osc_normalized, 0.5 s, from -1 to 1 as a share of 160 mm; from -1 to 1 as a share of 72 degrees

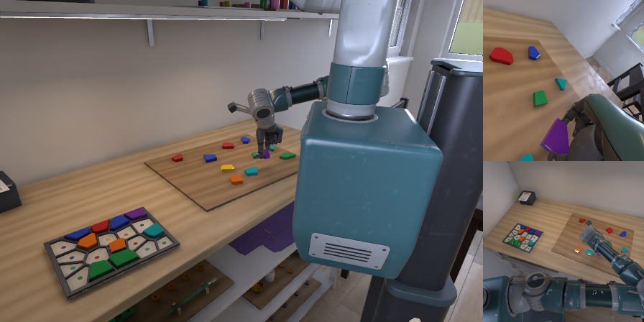R 269 -514 73, 0 -1 -100, -14 -99 1, 29, tips 15 16 125, 15 77 126, 7 44 68, -10 40 61, -21 40 55. Base. Camera 87 480 503, 23 -88 -42, -96 -27 2

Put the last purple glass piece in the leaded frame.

[0.647, 0.335, 0.002, 0.003, 0.007, 0.166, 0.69, 0.000, 0.000, 0.000, 0.000, 0.000, 0.000, 0.000, 0.000, -0.018, 0.001, 0.006, -0.015, -0.004, 0.000, -0.014, 0.000, 0.000, 0.000]
